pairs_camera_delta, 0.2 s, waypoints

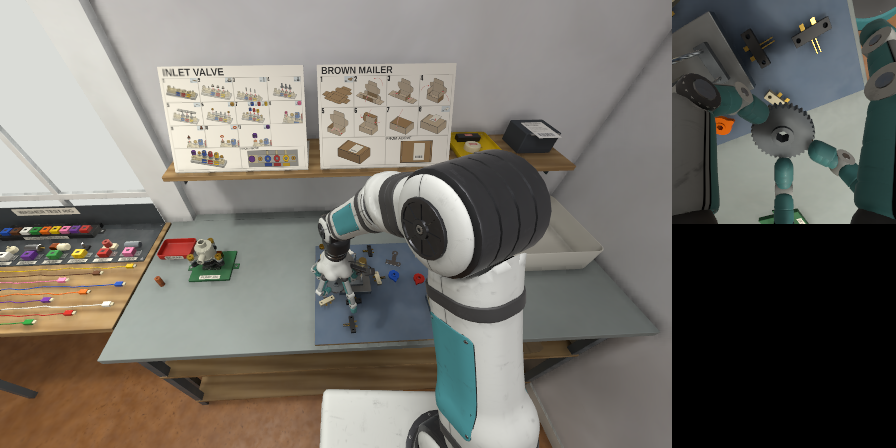R -2 184 813, -1 71 71, -97 17 -18, 47, tips 0 -33 135, 92 -30 143, 18 25 133, -18 24 133, -92 -30 143. Base. Camera 857, 0 -71 -71

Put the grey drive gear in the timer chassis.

position x=+22 y=-38 z=+23 rotation rx=-0.1 ry=+8.5 rz=+7.7 grip=-15 thumb thumb_x=+0 thumb_y=+6 thumb_z=-4 index index_x=-3 index_y=+1 index_z=+2 middle middle_x=-3 middle_y=-5 middle_z=-3 ring ring_x=+3 ring_y=-5 ring_z=-3 little little_x=+3 little_y=+1 little_z=+2 | base forward=+0 left=+0 turn_left=+0.0
